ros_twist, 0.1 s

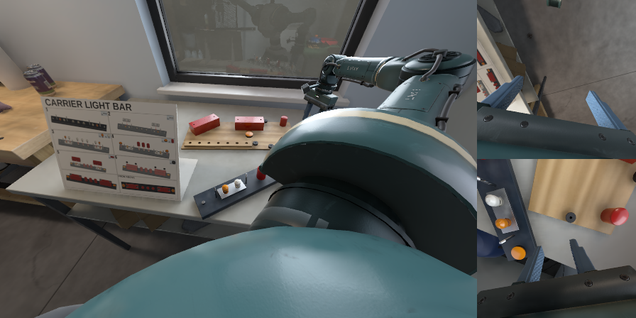R 209 -722 99, 4 11 -99, 92 -38 0, 46. L 482 231 285, 0 0 -100, 0 100 0, 110. Base. Head -52 46. Camera 79 -63 473, 43 -55 -72, -78 -62 0

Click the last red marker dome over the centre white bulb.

right_twist: {linear: {x: 0.210, y: -0.050, z: 0.010}, angular: {x: -0.20, y: 0.08, z: 0.00}}
right_gripper: {position: 0.046}
left_twist: {linear: {x: 0.000, y: 0.000, z: 0.000}, angular: {x: 0.00, y: 0.00, z: 0.00}}
left_gripper: {position: 0.110}
cmd_vel: {linear: {x: 0.000, y: 0.000}, angular: {z: 0.00}}
head: {pan: 0.00, tilt: 0.00}
